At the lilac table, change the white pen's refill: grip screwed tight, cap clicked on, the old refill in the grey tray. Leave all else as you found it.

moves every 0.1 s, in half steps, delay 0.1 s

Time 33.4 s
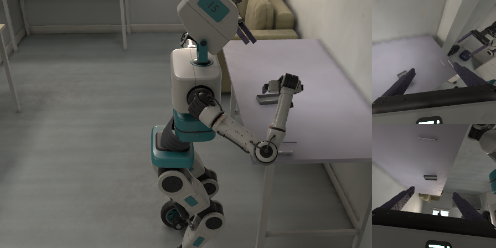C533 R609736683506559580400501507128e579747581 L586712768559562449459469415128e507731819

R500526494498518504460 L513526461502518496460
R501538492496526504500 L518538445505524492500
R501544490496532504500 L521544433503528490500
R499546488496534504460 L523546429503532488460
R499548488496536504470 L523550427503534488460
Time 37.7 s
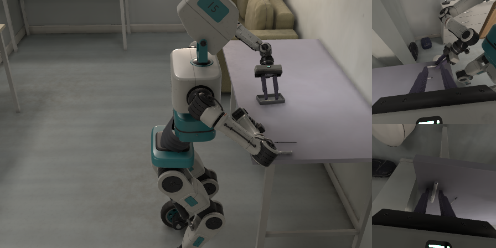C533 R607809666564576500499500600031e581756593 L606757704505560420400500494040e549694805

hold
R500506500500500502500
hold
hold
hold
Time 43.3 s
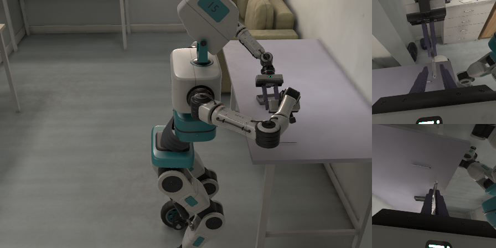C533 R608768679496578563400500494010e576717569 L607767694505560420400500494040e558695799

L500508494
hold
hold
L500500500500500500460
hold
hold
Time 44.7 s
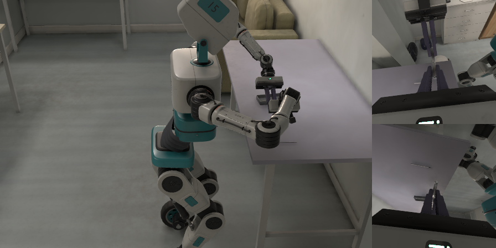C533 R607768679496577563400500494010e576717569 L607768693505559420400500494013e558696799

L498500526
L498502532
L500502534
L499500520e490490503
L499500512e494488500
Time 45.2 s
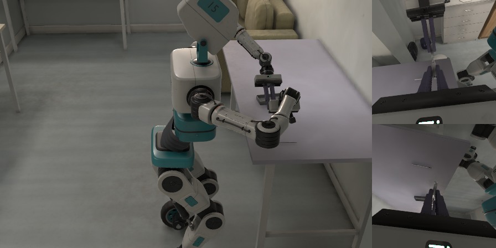C533 R608768679496578563400500494010e576717569 L606768700505559420400500494013e555696802

L500500504e498492498
Le500498500
hold
hold
L500500506
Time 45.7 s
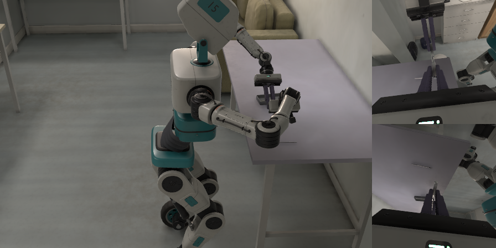C533 R608768679496577563400500494010e576717569 L606768700505560420400500494013e554695802

L499500512
L499500522
L500500530
L500500536
L498500534
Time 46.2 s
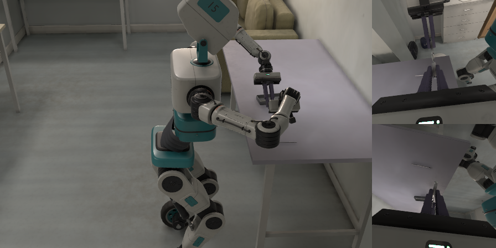C533 R608768679496577563400500494010e576717569 L606768707505560420400500494013e550696805

L498500526
L499500516
hold
L500500502
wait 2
L499504514500496500500
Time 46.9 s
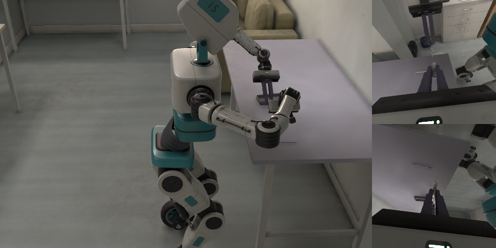C533 R608768679496577563400500494010e576717569 L606768711505560420400500494013e548697807

L496506530500490500500
L490510553500482500500
L487514577500476500500
L486518595500472500500
L485520601502472500500
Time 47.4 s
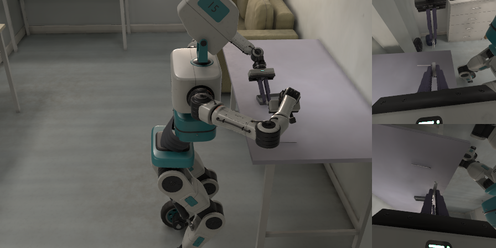C533 R608768679496577563400500494010e576717569 L604771725518559421402500478013e530703816

L486518587502474500500
L487514569500480502500
L490514561500482502500e416636502
L491520568502482500500e423646485
L491530576502480500500
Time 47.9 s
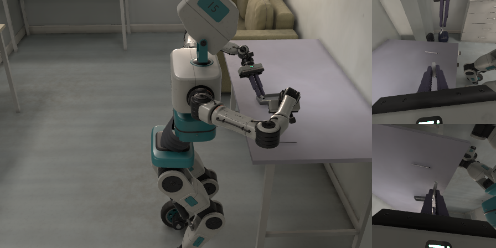C533 R608768679496577563400500494010e576718569 L600775746534559427409500458013e504733818

L498540552502492502500
L507548518502510502500
L514544495502518500500e549468513
L513538489502516500500e544502503
L511534485502516500500e537544490
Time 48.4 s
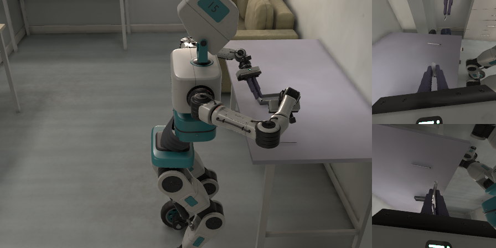C533 R608768679496578563400500494010e576718569 L601786753532560426408500461013e508737818

L511532479500516500500e535570480
L514540473500520500500e544580471
L518552467500528500500e565584460
L521558463500530500500
L518556467502526500500
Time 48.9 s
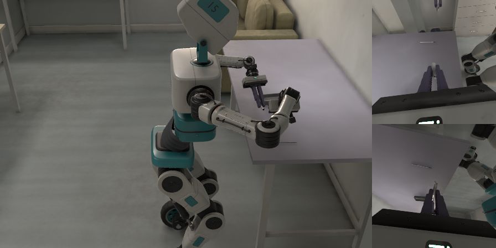C533 R608768679496578563400500494010e576718569 L605797746515559421402500481013e523758809

L511546479502518500500
L507536490502510500500
L502526498
L500518500
L500508500500500500519
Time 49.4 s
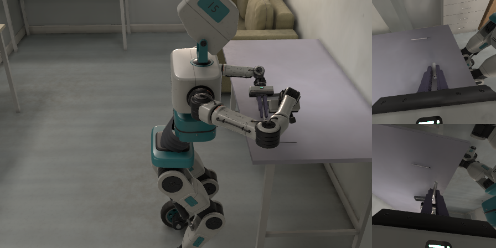C533 R608768679496577563400500494010e576718569 L608808742505560420400500493013e529763804

L500502500
hold
hold
hold
hold
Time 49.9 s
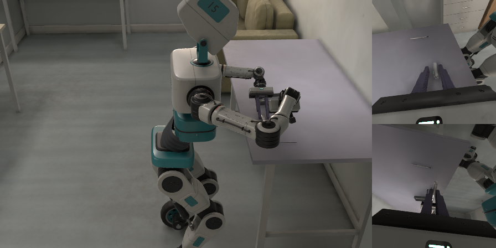C533 R608768679496577563400500494010e576718569 L608808742505560420400500493032e529763804

hold
hold
L500492500
L500480500500500500503
L501464492
L499450480
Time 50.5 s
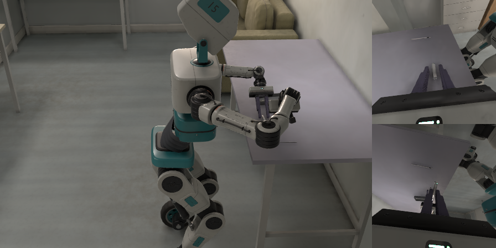C533 R608768679496577563400500494010e576718569 L608805742505560420400500493032e529762805

L499440462504500500500
L500436444506500498500
L499434432506500500500
L499432426506500500500
L499432422506500500500
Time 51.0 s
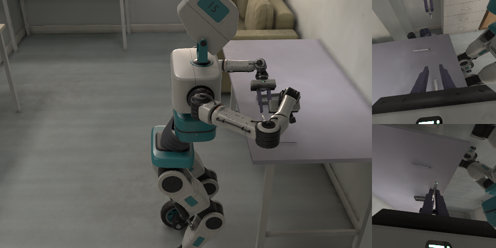C533 R608768679496578563400500494010e576718569 L607789728505564423400500493035e535759805

L499434422506500500500
L497434424506500500500
L497434426504502500500
L499438430504502500500
L500444438504500500500
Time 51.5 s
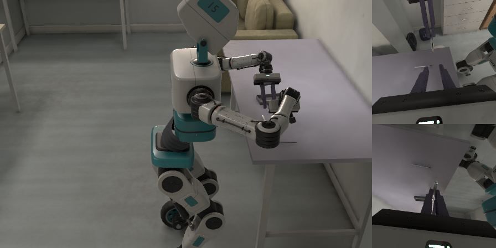C533 R608768679496578563400500494010e576718569 L607770707505568427400500494035e552756797

L499460454504500500500
L498476472
L499488488
hold
hold
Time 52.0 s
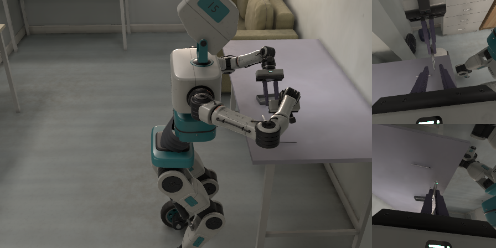C533 R608768679496577563400500494010e576718569 L606763698504570429400500494035e559754793

hold
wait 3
L500504494
L501506488
L501510478
L502514472
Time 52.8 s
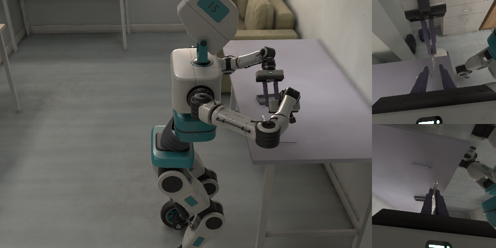C533 R608768679496577563400500494010e576718569 L606764697504570429400500494035e560755791

L502518470
L502516472
L501510482
L501506490
L500504496
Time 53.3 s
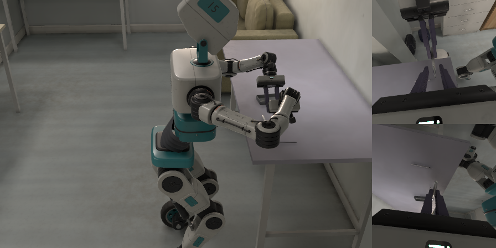C533 R608768679496577563400500494010e576718569 L607767690504570429400500494035e562757788

hold
hold
L500500500500500500465
hold
hold
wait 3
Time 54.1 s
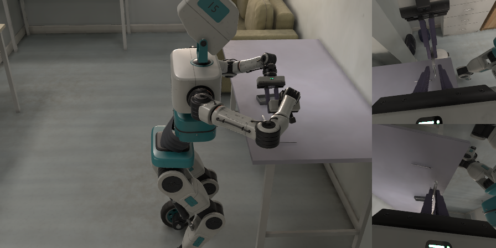C533 R608768679496577563400500494010e576718569 L607768690504570429400500494008e562757788

hold
hold
hold
hold
R500500500500498500520
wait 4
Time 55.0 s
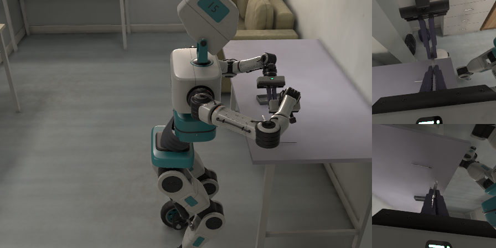C533 R608768679496577563400500494026e576718569 L607768690505570429400500494008e562757788

hold
R500500500502500500500
R500502500508500501500
R500502500516500501500
R500502502524500502500
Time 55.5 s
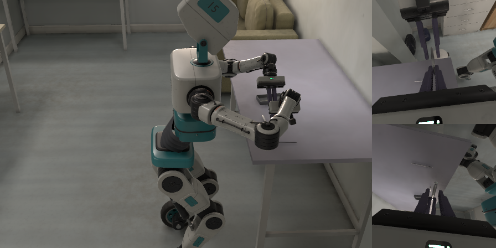C533 R608768679495573568400500493030e574720567 L607768690504570429400500494008e562757788

R500502502530500502500
R500502500534500502500
R500502500536502502500
R500500500538502503500
R500500498538500503500
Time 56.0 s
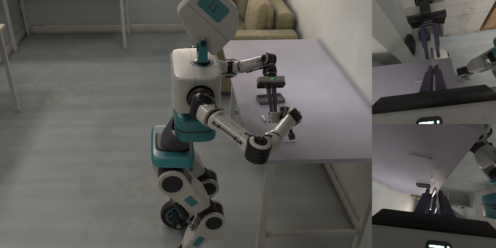C533 R607769679495549587400500494030e565732561 L607768690504570429400500494008e562757788

R500502498536500502500
R500502498538500503500
R500500496538500503500e478550503
R500500496536500502500
R500498498532500500500
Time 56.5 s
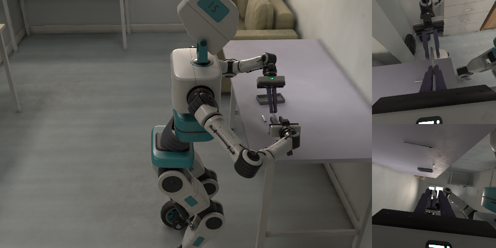C533 R608769678494516599400499494030e558746560 L607768690504570429400500494008e562757788

R500500498526500500500
R500500496520500501500
R500500498511500519500
R500500500501502548500
R500500500495500576500
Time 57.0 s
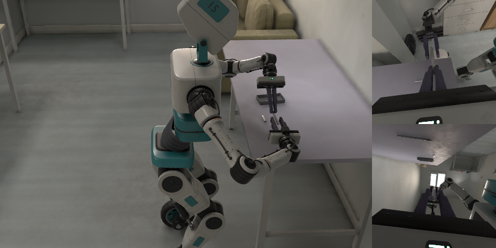C533 R608769677494500600402483494030e557752562 L607768690504570429400500494008e561757788

R500500500494500594500e514472495
R500500500493500602500
R500500500493500602500
R500500500493500602500
R500500500493502604500
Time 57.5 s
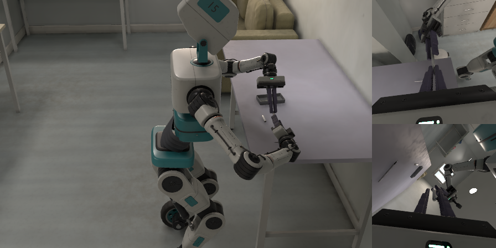C533 R608769677494500600455411497030e560745561 L607768690504570429400500494008e561757788

R500500500493502604500
R500500500493500602500e512474499
R500500500493500602500
R500500500493500604500
R500500500493500604500
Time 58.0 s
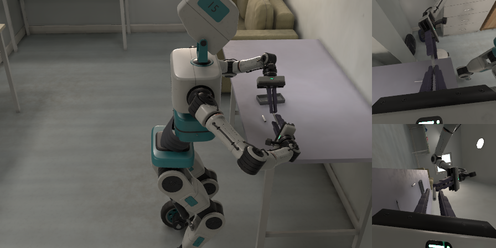C533 R608769677494501600549413503030e563739561 L607768690504570429400500494008e561757788

R500500500493500602500e514476503
R500500500495500602500
R500500500495502604500
R500500500493500604500
R500500500493500604500e516470505
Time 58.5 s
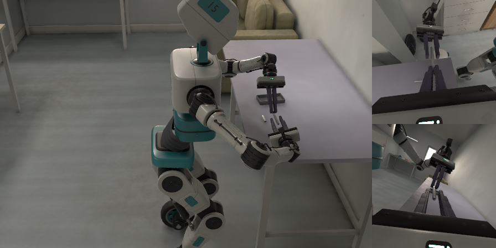C533 R608769677494500600600493506030e566734562 L607768690504570429400500494008e561757788

R500500500493500604500
R500500502493500602500
R500500502493500602500
R500500500493500604500
R498500500495500604500
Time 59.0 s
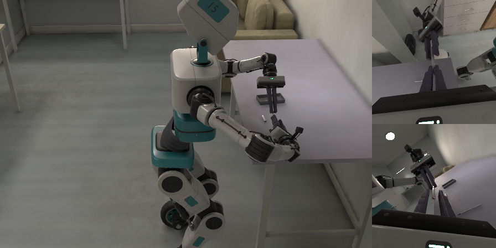C533 R608769677494501600562579503030e569727563 L607768690504570429400500494008e562757788

R498500500495500602500
R500500500494500596500
R502500500494500588500
R500500500496500564500
R500500500498500528500
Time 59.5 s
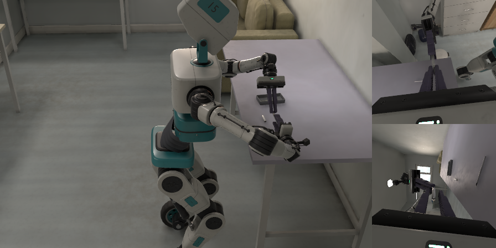C533 R608769677494501600484599498030e572722565 L607768690504570429400500494008e562757788

hold
hold
R500500500500500500470
hold
hold
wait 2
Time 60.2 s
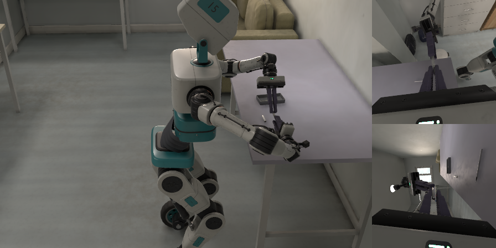C533 R608769678494501600481598498010e572722565 L607768690504570429400500494008e562757788

hold
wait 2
R500500500502500466500
R500500500505500432500
R500500500504500410500
R500500500505500400500
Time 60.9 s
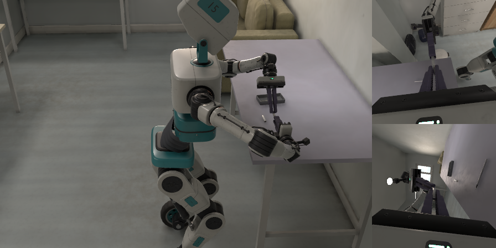C533 R608769677494500600514599501010e570726564 L607768690504570429400500494008e562757788

R500502500507500396500
R500502500505500394500
R500500500505500394500
R500500500505500394500
R500502500505500396500
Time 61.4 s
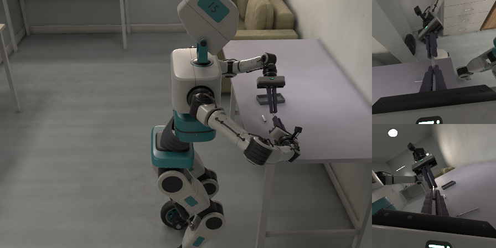C533 R608769677494500600591542505010e566733562 L607768690504570429400500494008e561757788

R500502500505500396500e490518497
R500502500505500394500
R500502500505500394500
R500502500505500394500
R500500500505500394500
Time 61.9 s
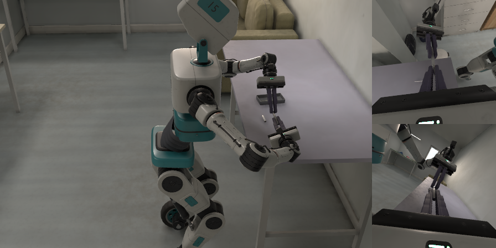C533 R608769677494500600584446505010e563739561 L607768690504570429400500494008e561757788

R500500500505500396500e490514497
R500500500505500396500
R500502500505500394500
R500502500507500394500
R500502500507500394500
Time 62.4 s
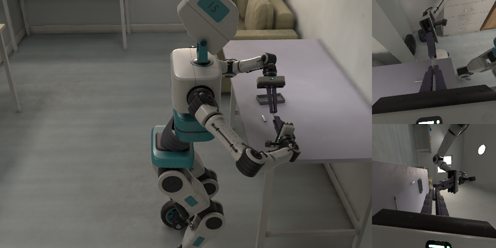C533 R608769677494500600500400500010e560745561 L607768690504570429400500494008e561757788

R500500500505500394500e490518501
R500500500505500394500
R500500500507500396500
R500502500507500396500e490520503
R500500500505500394500
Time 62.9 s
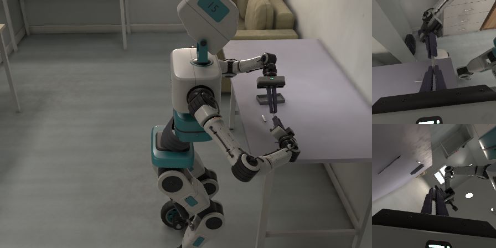C533 R608769677494500600416445495010e557751562 L607768690504570429400500494008e561757788

R500500500505500394500
R500500500507500394500
R500502500507500394500
R500500500505500394500e489520507
R500500500505500396500
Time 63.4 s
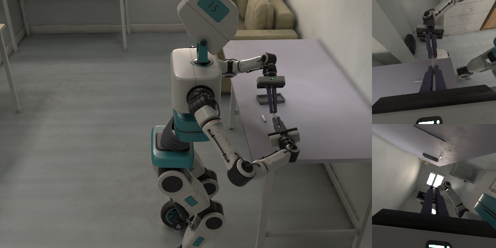C533 R608769677494500600409541495010e553758564 L607768690504570429400500494008e561757788

R500500500505500396500
R500500500505498394500
R500500500505498398500e480546525
R500500500506500418500e476558534
R498500502504500438500e468576556
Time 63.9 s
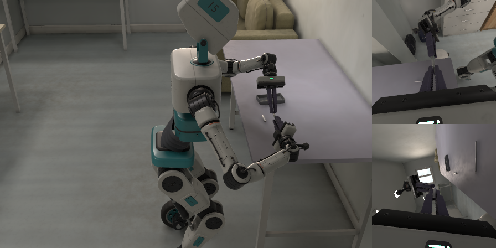C533 R608769677494501600482598498010e548769569 L607768690505570429400500494008e561757788

R498498502503498450500e462596592
R500502500502500470500e471572578
hold
hold
R500500500500500500500
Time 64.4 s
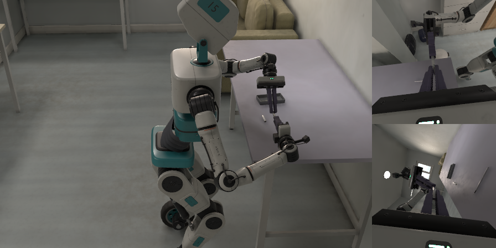C533 R608769677494500600513599500010e543782583 L607768689504570429400500494008e561757788

hold
hold
R500500500500500500510
R500500500500500500508
hold
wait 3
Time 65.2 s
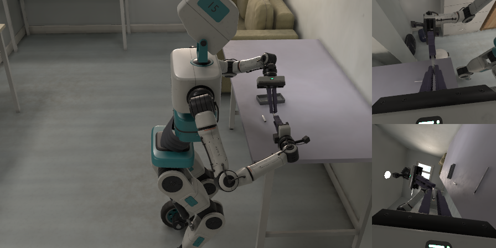C533 R608769677495500600513599501018e543782583 L607768690504570429400500494008e562757788

R500500500500500504500
R500500500498500530500
R500500500496500562500
R500500500494500586500
R500498500493500600500
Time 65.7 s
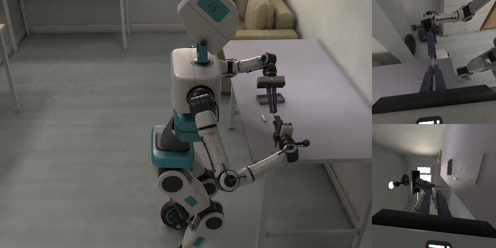C533 R608769677494500600472596498018e544780580 L607768690504570429400500494008e561757788

R500500500493500604500
R500500500495500606500
R500500500495502606500
R500500498493500606500
R500500498493500604500
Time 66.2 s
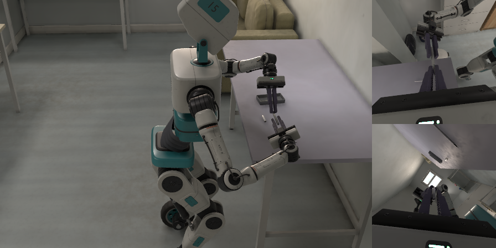C533 R608769677494500600404528494018e546773573 L607768690504570429400500494008e561757788

R502500500493502604500
R500500502495500606500
R498500500495500606500
R500500498493500606500
R500498500493500606500
